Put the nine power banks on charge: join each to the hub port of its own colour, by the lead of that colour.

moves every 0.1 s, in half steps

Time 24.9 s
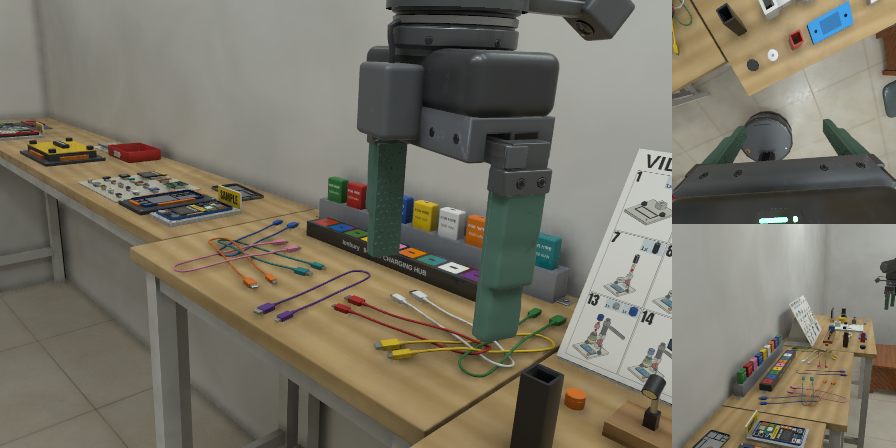C518 R515536326500600500537500407110e429445337

R497498500
B503501502
B510504506
B520507512
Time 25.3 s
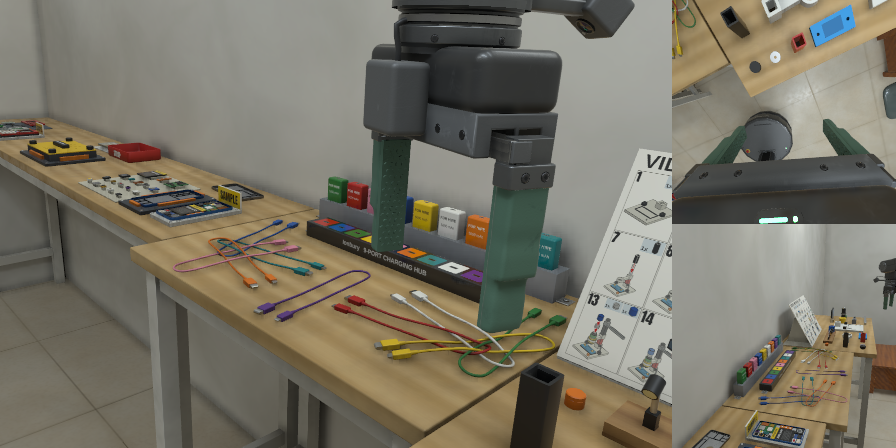C518 R517535330500600500538500408110e430445339

B531511519
B540515525
B547518529
B553520532
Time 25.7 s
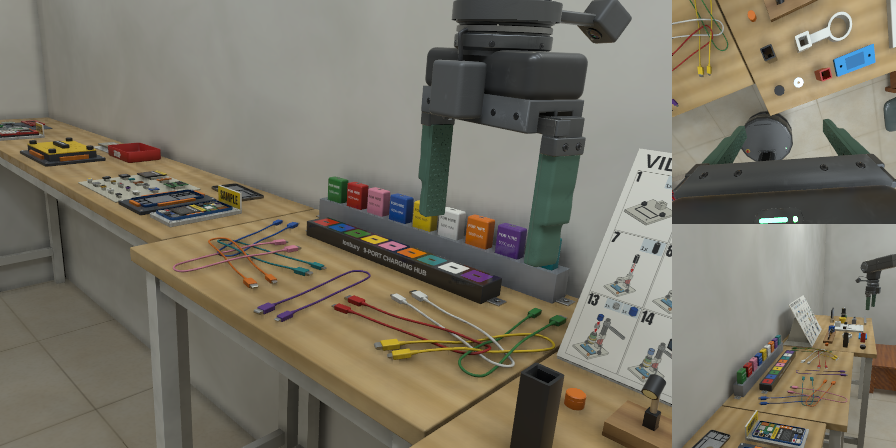C518 R530536356500600500545500411110e442445356

B558522536
B561524538
B563524539
B562524538
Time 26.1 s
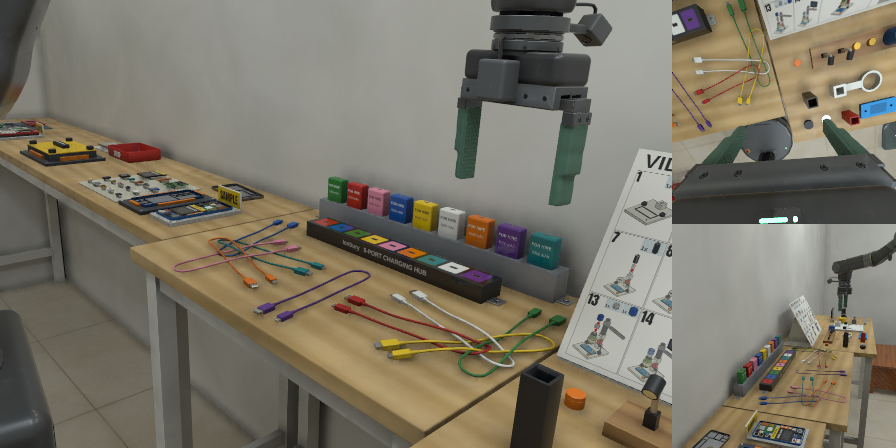C518 R547536396500600500555500417110e458445384

B560523537
B556522535
B551520532
B545517528
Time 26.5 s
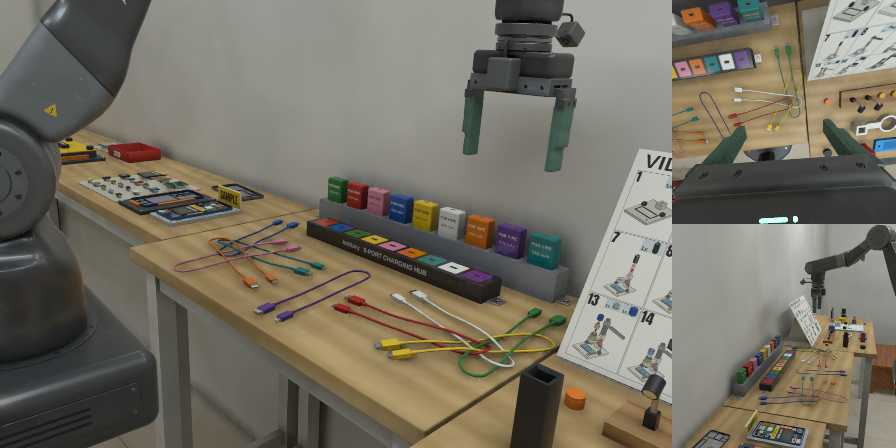C518 R557536432500600500563500423110e470444413

B537514523
B527510517
B517506511
B508502505
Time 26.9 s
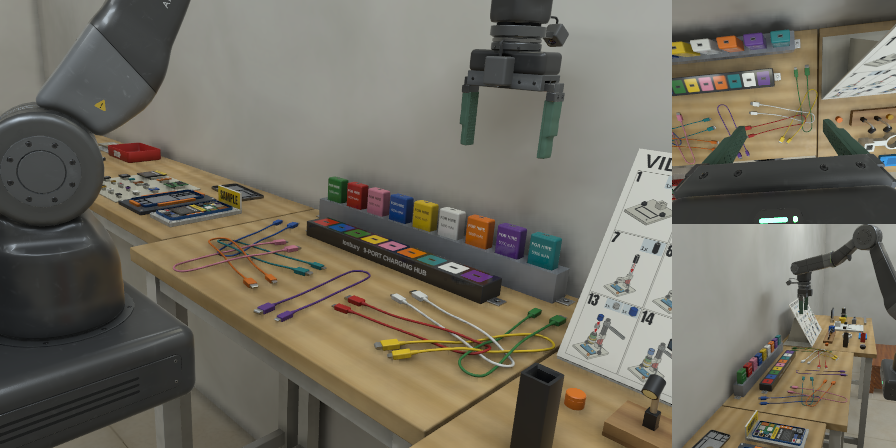C518 R560536449500600500567500426110e475444428

hold
hold
hold
hold
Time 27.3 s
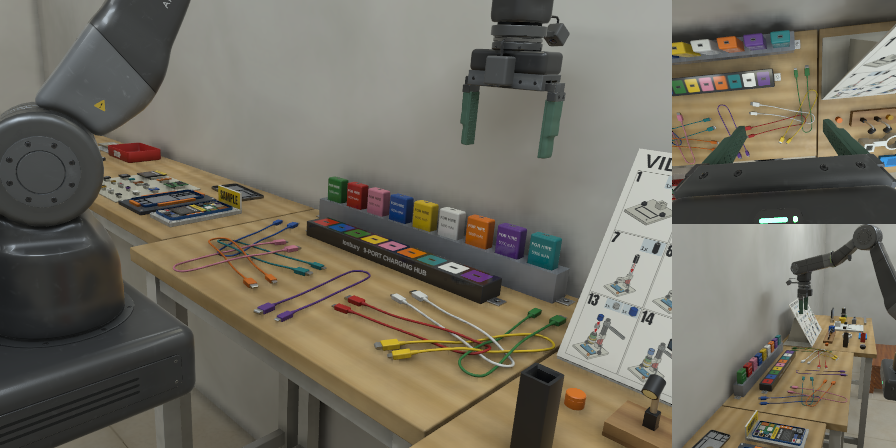C518 R560536449500600500567500426110e476444429

hold
hold
hold
E493495
E470478
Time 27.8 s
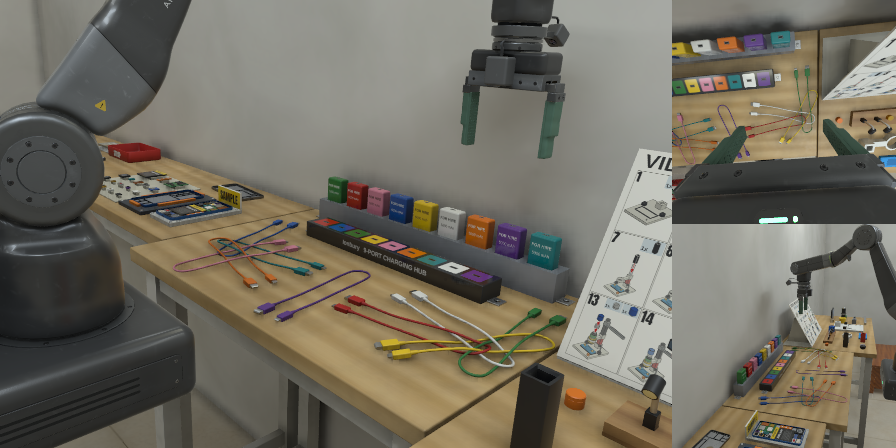C518 R561536449500600500567500426110e476445429

E440455
E416437
E412433
E431447
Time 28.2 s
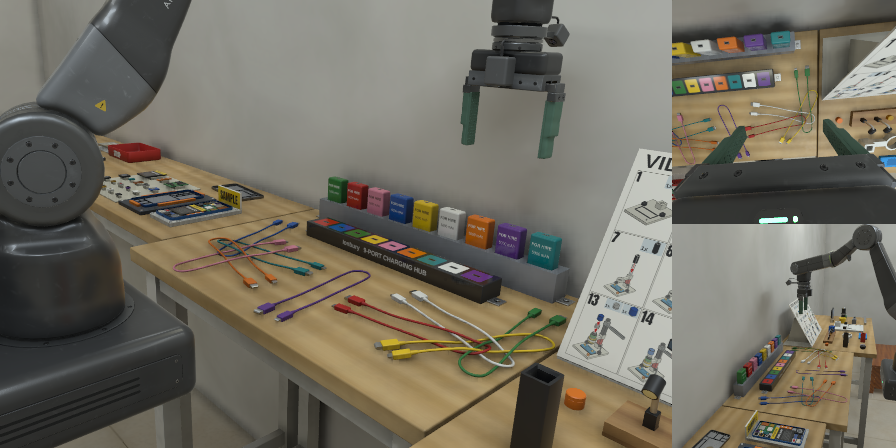C518 R561536449500600500567500426110e476445429

hold
hold
hold
hold
hold
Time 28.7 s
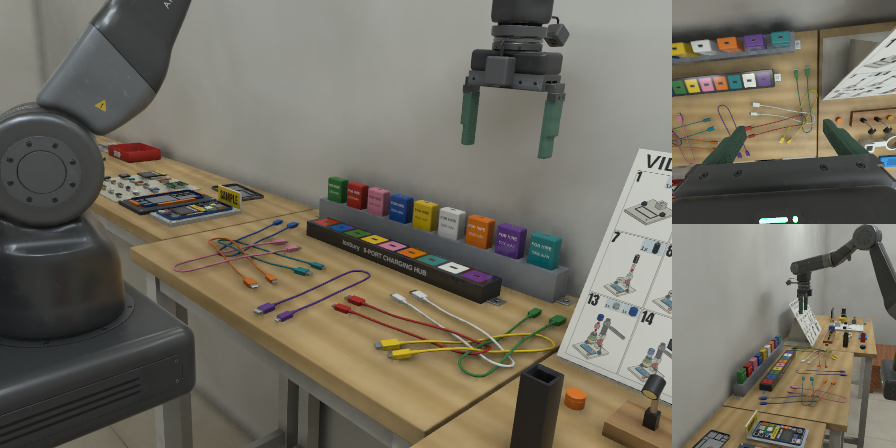C518 R561536449500600500567500426110e476445429

hold
hold
R485488505500500497500
R469476510503500494500
R447472517504502493500
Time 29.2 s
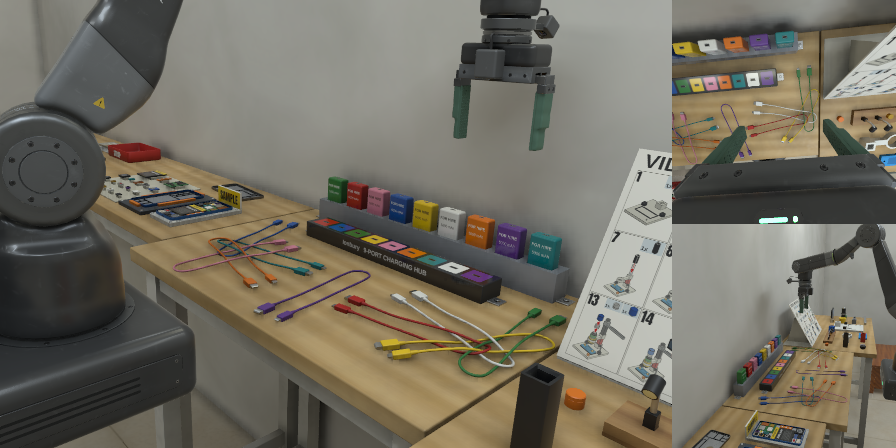C518 R556533450503600501567499426110e472442428

R429474522502506491500
R412474531504506490500
R401476535507504490500
R396478535507502490500
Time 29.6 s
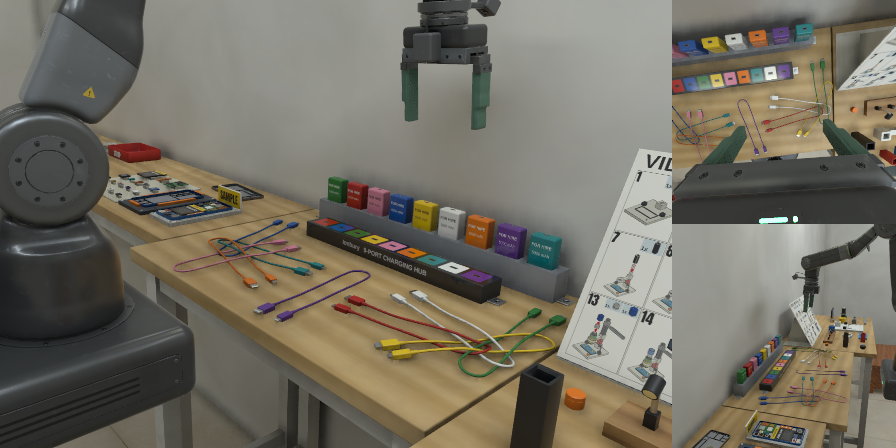C518 R537528457510599504564497423110e454434424

R396480535509500490500
R397480536512500489500
R398482535512498489500
R410486532511496491500
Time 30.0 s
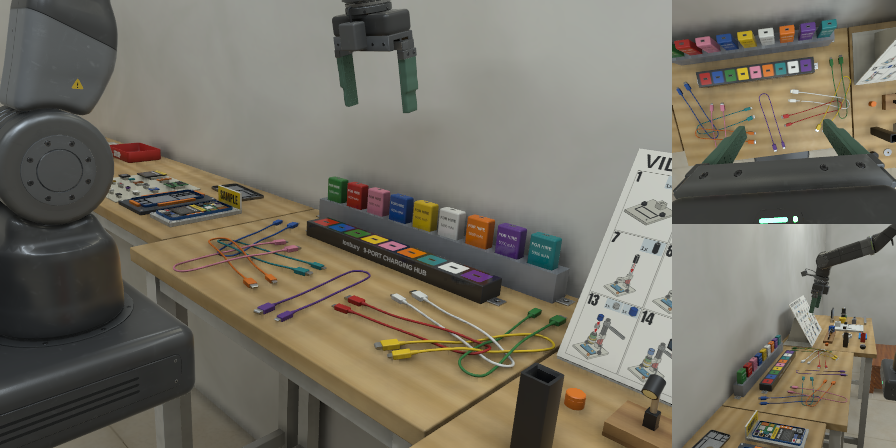C518 R515524465519597512564497423110e435429416

R426488525511496494500
R447490520508496497500
R463494515507496498500
R479500508503496500500
